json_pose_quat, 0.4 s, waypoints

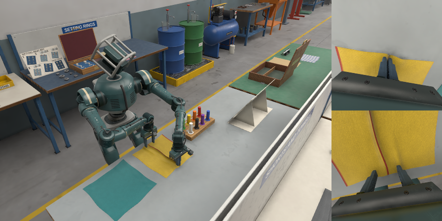R 314 59 848, 0 -2 -100, 11 -99 2, 55. L 570 101 834, 0 0 -100, 11 -99 -1, 3. Base. Camera 1352 -555 1889, -68 50 -54, 61 79 -3
{"right": {"position": [0.314, 0.059, 0.848], "rotation": [0.011, 0.998, 0.055, 0.001], "gripper": 0.055}, "left": {"position": [0.570, 0.101, 0.834], "rotation": [0.003, -0.999, -0.053, 0.002], "gripper": 0.003}, "base": [0.000, 0.000, 0.000]}

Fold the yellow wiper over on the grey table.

{"right": {"position": [0.314, 0.058, 0.838], "rotation": [0.014, 0.998, 0.055, -0.002]}, "left": {"position": [0.570, 0.101, 0.832], "rotation": [0.002, -0.999, -0.052, 0.003], "gripper": 0.002}}
